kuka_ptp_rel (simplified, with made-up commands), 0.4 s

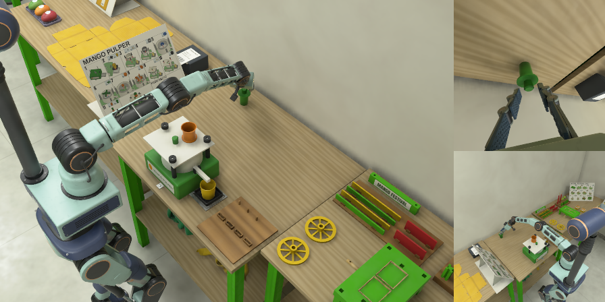R joints 5 79 24 36 7 37 129, 857 152 882, 48 42 -77, -66 75 1, 44. Torso joints 383. Base. Camera -288 -1111 2264, 44 53 -72, 77 -64 0

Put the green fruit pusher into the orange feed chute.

PTP_REL {A1 -0.26, A2 1.23, A3 -0.17, A4 -0.87, A5 0.07, A6 -0.43, A7 -0.34}
